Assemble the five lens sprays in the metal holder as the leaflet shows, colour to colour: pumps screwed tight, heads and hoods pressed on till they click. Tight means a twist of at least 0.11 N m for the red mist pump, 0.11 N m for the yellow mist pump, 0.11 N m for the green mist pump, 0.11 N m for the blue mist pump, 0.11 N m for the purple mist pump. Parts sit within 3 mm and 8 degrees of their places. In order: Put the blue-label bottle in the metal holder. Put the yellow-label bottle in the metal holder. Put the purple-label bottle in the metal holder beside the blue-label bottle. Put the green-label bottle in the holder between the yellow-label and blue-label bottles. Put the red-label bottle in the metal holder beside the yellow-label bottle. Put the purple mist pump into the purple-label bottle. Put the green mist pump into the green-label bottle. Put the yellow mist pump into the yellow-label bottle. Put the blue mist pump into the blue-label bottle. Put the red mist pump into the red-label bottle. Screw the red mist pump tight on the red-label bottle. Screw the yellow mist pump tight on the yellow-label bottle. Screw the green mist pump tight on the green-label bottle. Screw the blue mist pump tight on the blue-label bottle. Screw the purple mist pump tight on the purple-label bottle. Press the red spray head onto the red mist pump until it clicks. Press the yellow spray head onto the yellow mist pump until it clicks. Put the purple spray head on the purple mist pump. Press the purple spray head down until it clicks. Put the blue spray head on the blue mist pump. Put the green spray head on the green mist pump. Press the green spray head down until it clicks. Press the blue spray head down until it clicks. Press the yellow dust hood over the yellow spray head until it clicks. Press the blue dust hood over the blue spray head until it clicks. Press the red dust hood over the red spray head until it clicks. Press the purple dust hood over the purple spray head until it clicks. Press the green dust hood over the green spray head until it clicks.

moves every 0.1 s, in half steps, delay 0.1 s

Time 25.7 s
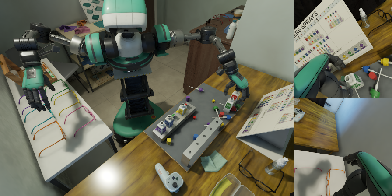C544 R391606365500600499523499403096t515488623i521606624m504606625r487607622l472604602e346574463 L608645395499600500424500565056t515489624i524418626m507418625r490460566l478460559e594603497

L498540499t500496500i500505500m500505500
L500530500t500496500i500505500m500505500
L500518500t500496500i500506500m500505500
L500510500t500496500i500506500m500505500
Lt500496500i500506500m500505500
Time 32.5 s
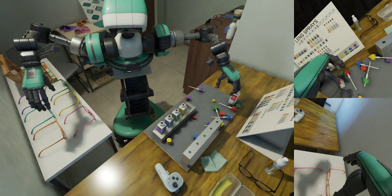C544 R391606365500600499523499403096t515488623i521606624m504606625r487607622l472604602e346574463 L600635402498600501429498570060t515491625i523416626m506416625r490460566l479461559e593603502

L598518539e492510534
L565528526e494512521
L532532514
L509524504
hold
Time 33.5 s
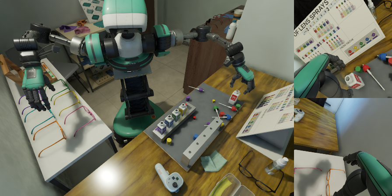C544 R391606365500600499523499403096t515488623i521606624m504606625r487607622l472604602e346574463 L622645410499600500428499570058t515490625i523416626m506417626r490460566l479461559e590606511

L499542502t500496500i500503500m500505500
L500530500t500496500i500504500m500505500
L500522500t500496500i500505500m500505500
Lt500496500i500506500m501505500
Lt500496500i500506500m501505500
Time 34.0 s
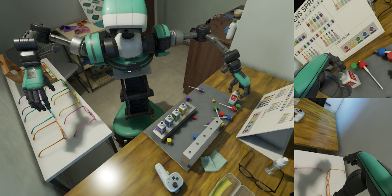C544 R391606365500600499523499403096t515488623i521606624m504606625r487607622l472604602e346574463 L622653410499600499428500570044t515483625i523423626m506426626r490460566l479461559e590606512

Lt500496500i500507500m500505500
Lt499496500i500507500m500506500
Lt499495500i500507500m500506500
Lt500495500i500507500m500506500
L500500500t500498499i500503499m500502499
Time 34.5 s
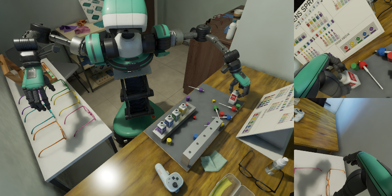C544 R391606365500600499523499403096t515488623i521606624m504606625r487607622l472604602e346574463 L622653410499600499428500570032t515479625i524433626m507433626r490460566l479461559e590606512

L500496500t501489498i500505498m500504498r500500499
L500470500t502480495i499508497m499508496r500500497l500500497
L490442497t502475494i499511497m499510496
L447444488500502500500t502477494r500500497
L397464478t502477494i498512497m500511496r500500497l501499498
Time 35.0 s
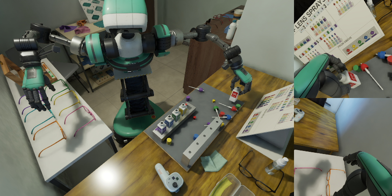C544 R391606365500600499523499403096t515488623i521606624m504606625r487607622l472604602e346574463 L620646409500600499428500569029t515478624i524434626m506434625r490460563l479461556e590605512

L369480472500502500500l501499498
L363486470500504500500r500500497l500499498
L361490469
L360492468502504501500r500499497l500500498
L358492469
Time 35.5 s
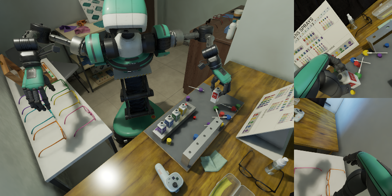C544 R391606365500600499523499403096t515488623i521606624m504606625r487607622l472604602e346574463 L586641402500600499430501571029t515478624i524434626m507434625r490460559l479459554e592604504

L363492470502504501500l500499498e512484404
L376492472r499499499e504478401
L392494477e496478405
L426508485e494490431
L457516490r500499499l500500499
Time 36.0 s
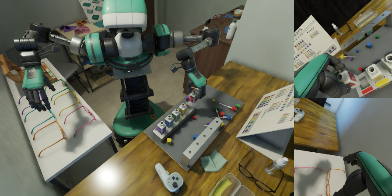C544 R391606365500600499523499403096t515488623i521606624m504606625r487607622l472604602e346574462 L554640396500600500431500573029t515478624i524434626m507434625r490458557l478458552e594600480

L482514497
L494506501499502502500
hold
hold
L505504496503498502500
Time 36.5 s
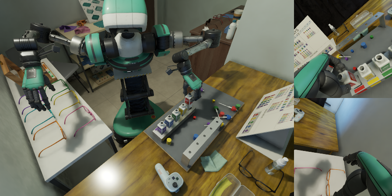C544 R391606365500600499523499403096t515488623i521606624m504606625r487607622l472604602e346574463 L551642395499600499432500573029t515478624i524434626m507434625r490458556l478458551e593600475

L506510495505496504500
L505516496
L501520498
L500524500
L499526502
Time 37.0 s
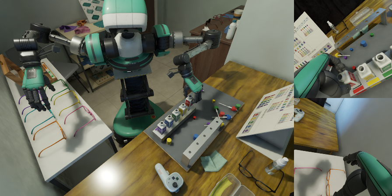C544 R391606365500600499523499403096t515488623i521606624m504606625r487607622l472604602e346574463 L551646394498600502431497572029t515478624i524434626m507434625r490458556l478458551e593600475

L500522500
L500518500
L502514501
L502510501
L500504500
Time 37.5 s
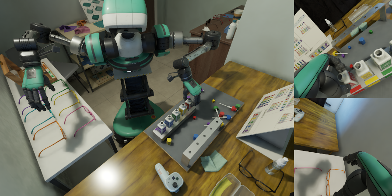C544 R391606365500600499523499403096t515488623i521606624m504606625r487607622l472604602e346574463 L552651394498600502431497572029t515478624i524434626m507434625r490458556l478458551e593602475

hold
hold
hold
L500498500502500501500t501488497i499506498m499505498
L500496500t500501500i500501500m500501500
Li500499500m500499500
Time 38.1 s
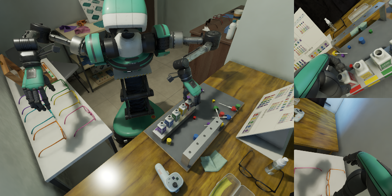C544 R391606365500600499523499403096t515488623i521606624m504606625r487607622l472604602e346574463 L551652394497600502431496572030t515478624i523434626m506434625r490458556l478458551e593602475

L500492500t500501500i500498500m500498500
L500478500498500499500t500501500i500497500m500497500
L500462500t500502500i500497500m500497500
L500456500t500506500i500491500m500492500r500500503l500501503
L500460500t500503500r500501504
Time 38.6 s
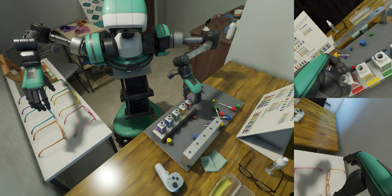C544 R391606365500600499523499403096t515488623i521606624m504606625r487607622l472604602e346574463 L551646394498600501431497572037t515481625i524430626m507430626r490458556l478458551e593601475

L500474500t500501500i500495500r500503504l501502506
Lt500499500r500501505
Lr500501504l500500503
Lr500499503l500500502
Lr500500501
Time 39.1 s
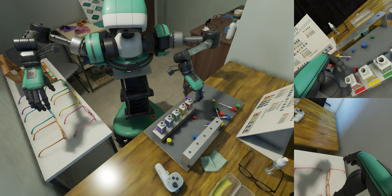C544 R391606365500600499523499403096t515488623i521606624m504606625r487607622l472604602e346574463 L552642394498600502431497572045t515483625i524423626m507423625r490460564l478460558e593600475

Lt500502500i499496500m499505498r500500501
Lt500511501i497486501m498520487
Lt500521500i495479500m499527471r500500501l501500501
Lt500524498i494480498m501525459r500500501
Lt501518498i495485497m502512466r500500501
Lm501504484r500500501
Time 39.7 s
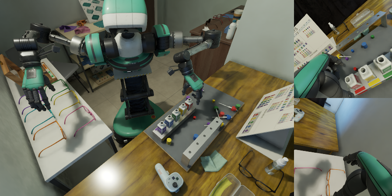C544 R391606365500600499523499403096t515488623i521606624m504606625r487607622l472604602e346574463 L552642394498600502431497572061t514503625i518402626m505453595r490460565l479461559e593600474

Lm500501493
Lm500500496
L504500505500502500500t499498501i499508502
L516506525498512503500t499492502i499514502
L531512546494528508500t500489501i500516501
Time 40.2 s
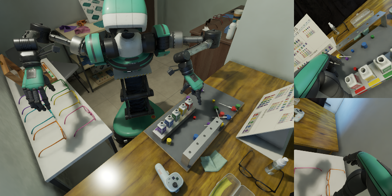C544 R391606365500600499523499403096t515488623i521606624m504606625r487607622l472604602e346574463 L552642394498600502431497572071t515512623i515396624m506456575r490460566l479461559e593600475

L545518566489546514500t500487501i500511500
L551520575487560520500i500510500e470530697
L553520577488566523500i500505500e446534682
L550518570490566527500t500497498i500504500
L549518564492566527500t500493499i500502500
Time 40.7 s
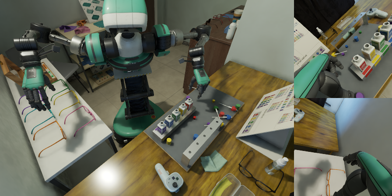C544 R391606365500600499523499403096t515488623i521606624m504606625r487607622l472604602e346574463 L562647410484599498467497594045t515496625i515417626m506456574r490460566l479461559e589606515

L554522565497570528500t500501500
L556522569500574530500t500495500i500509499m500500499r500500499l500500499e493518510
L555522573502572531500i500501500m500501500r500500501l500501500e509516482
L553520572504566528500t500497500m500500501r500500501e518510473
L545524561506552519500i500498500m500500501l500500501
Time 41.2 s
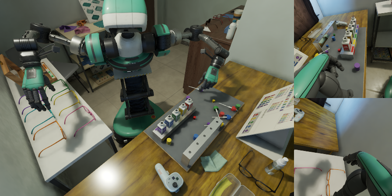C544 R391606365500600499523499403096t515488623i521606624m504606625r487607622l472604602e346574463 L575652428463592512529499596036t515490625i515423625m506456574r490460566l479461559e582611526

L527530538506532512500t500498500i500498500
L511528518i500499500
L504516505r500500499
L500504503501502498500
hold
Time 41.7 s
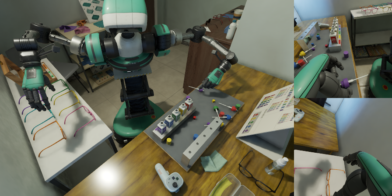C544 R391606365500600499523499403096t515488623i521606624m504606625r487607622l472604602e346574463 L581658437459588524552501585035t515488625i515419625m506456575r490460567l479461560e585611522

hold
L500516500502500501500t500495500i500505500
L501534498
L501540498503502500500i500505500
L500536500t500496500i500505500
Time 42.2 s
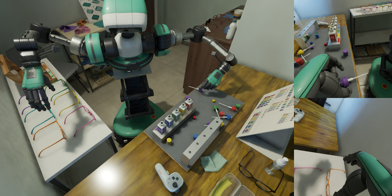C544 R391606365500600499523499403096t515488623i521606624m504606625r487607622l472604602e346574463 L581661437459588525553500585030t515484625i515423626m506456575r490460566l479461560e586611521

L500526500t500496500i500505500
L499516502t500496500i500506500
L500506500t500496500i500506500
L500502500t500495500i500506500
Lt500495500i500506500
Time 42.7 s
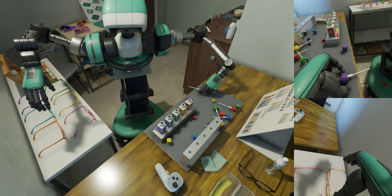C544 R391606365500600499523499403096t515488623i521606624m504606625r487607622l472604602e346574463 L581667437459587526553499585020t515479625i515431626m506456575r490460566l479461560e586610519

Lt500495500i500506500
Lt500495500i501506500
L500494500t500497499i500504499
L500470500t500493498i501508497m500500498r500500499l500500498
L498440499498500499500t501488497i502512496m500500497r500500497l501500497
